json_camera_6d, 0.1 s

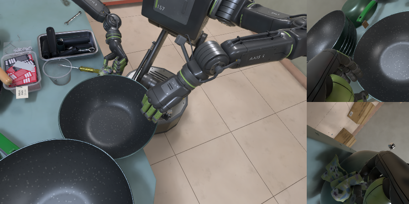R -183 -115 838, -45 83 -33, 81 53 23, 0, tips 18 37 106, 19 51 108, 7 45 62, -10 43 56, -22 42 51. L 6 18 610, -16 52 84, 89 -29 36, 26, tips 15 -26 124, 21 -67 125, 4 -67 125, -12 -68 121, -28 -70 109. Camera 750, 16 -53 -83
{"right": {"position": [-0.183, -0.115, 0.838], "rotation": [-0.368, 0.164, 0.915, 0.815, 0.531, 0.233], "gripper": 0.000, "thumb": [0.018, 0.037, 0.106], "index": [0.019, 0.051, 0.108], "middle": [0.007, 0.045, 0.062], "ring": [-0.010, 0.043, 0.056], "little": [-0.022, 0.042, 0.051]}, "left": {"position": [0.006, 0.018, 0.610], "rotation": [-0.433, -0.799, 0.417, 0.887, -0.295, 0.356], "gripper": 0.026, "thumb": [0.015, -0.026, 0.124], "index": [0.021, -0.067, 0.125], "middle": [0.004, -0.067, 0.125], "ring": [-0.012, -0.068, 0.121], "little": [-0.028, -0.070, 0.109]}}

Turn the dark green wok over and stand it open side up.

{"right": {"position": [-0.182, -0.105, 0.846], "rotation": [-0.361, 0.182, 0.915, 0.788, 0.583, 0.195], "gripper": 0.000, "thumb": [0.020, 0.053, 0.097], "index": [0.022, 0.036, 0.097], "middle": [0.007, 0.045, 0.062], "ring": [-0.010, 0.043, 0.056], "little": [-0.021, 0.042, 0.051]}, "left": {"position": [0.006, 0.018, 0.610], "rotation": [-0.433, -0.800, 0.415, 0.887, -0.295, 0.356], "gripper": 0.026, "thumb": [0.015, -0.026, 0.124], "index": [0.021, -0.067, 0.125], "middle": [0.003, -0.067, 0.125], "ring": [-0.012, -0.068, 0.121], "little": [-0.028, -0.069, 0.110]}}
